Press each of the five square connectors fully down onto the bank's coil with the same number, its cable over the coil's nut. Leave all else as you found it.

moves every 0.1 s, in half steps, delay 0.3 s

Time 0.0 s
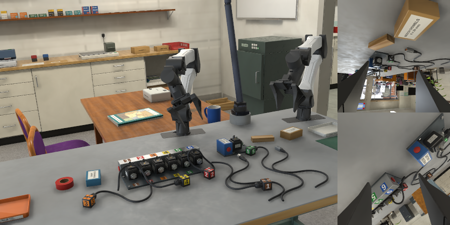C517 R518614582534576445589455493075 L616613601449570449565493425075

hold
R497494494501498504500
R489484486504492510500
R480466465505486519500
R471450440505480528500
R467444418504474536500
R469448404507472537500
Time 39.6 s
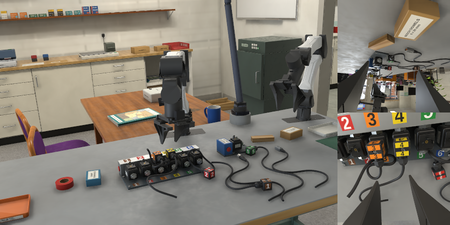C517 R495610517501599487591505540051 L616613601449570450565493425075

R603558494512480500503
R576556503512486500500
R550554509512492500500
R530548509510496500500
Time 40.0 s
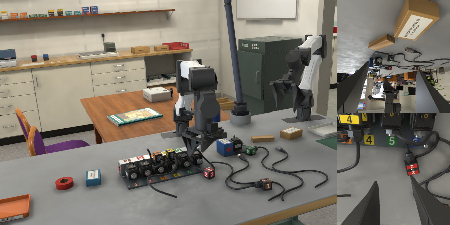C517 R517620512504600493584501555054 L616613601449570449565493425075

R511538506508498501500
R505530505
hold
hold
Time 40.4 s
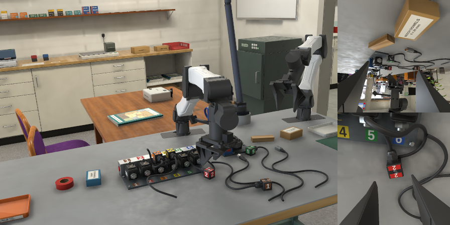C517 R525627512503600497581499559054 L616613601449570450565493425075

hold
R507512503502500500500
R509508503500500498497
R511520502498500498500
R510528500
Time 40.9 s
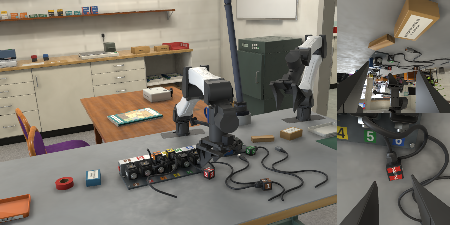C517 R525628513503600498581498559054 L616613601449570450565493425075

R510526500496500499496
R508518497494500499495
R508510497
R506504497
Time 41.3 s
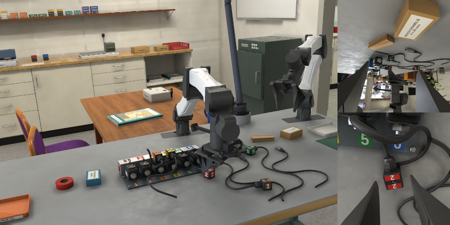C517 R526635513503600500581498559047 L616613601449570450565493425075

hold
hold
hold
R506486497496500499460
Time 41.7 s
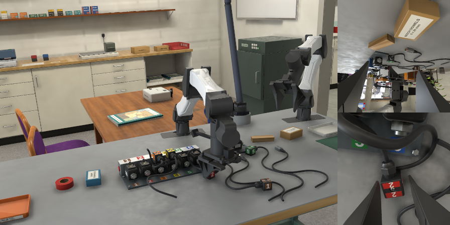C517 R526639513503600499581498559046 L616613601449570450565493425075

R506486497496500499460
R506486497496500499467
hold
hold
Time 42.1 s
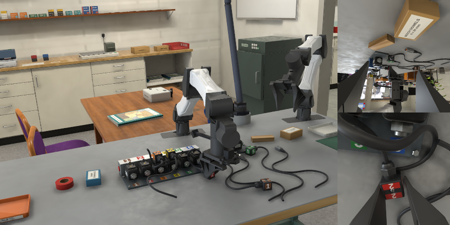C517 R526640513503600499581498559027 L616613601449570450565493425075

hold
R505484495498498500500
R505480495500494502500
R506464487497486505500
R505460485497476505500
R500464490499460504500
R495472497501444506500
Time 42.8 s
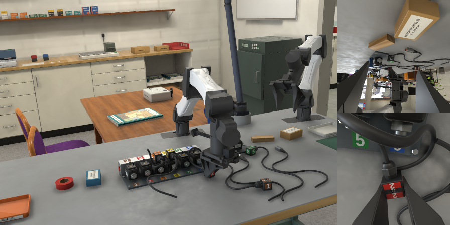C517 R526638513503600499580498560027 L616613601449570450565493425075

R493486493499430506500
R496490487497424505500
R498486486497422505500
R501476484495422505500
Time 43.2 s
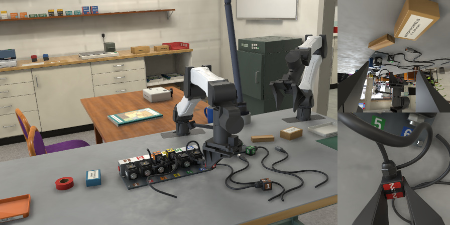C517 R526630510502600496564502577027 L616613601449570449565493425075

R505474483492424503500
R506476487492432503500
R505482491494448503500
R505486493494466503500
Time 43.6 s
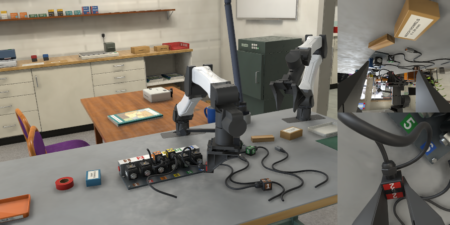C517 R525631508501600499519501598027 L616613601449570450565493425075

R503488495
R502486498496492501500
hold
hold
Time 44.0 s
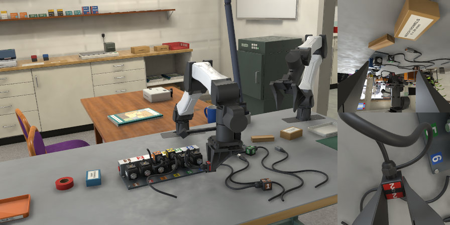C517 R526630506501600497485503599027 L616613601449570450565493425075

R500504500498498502500
R496524501502498502500
R494536499503498504500
R495542497
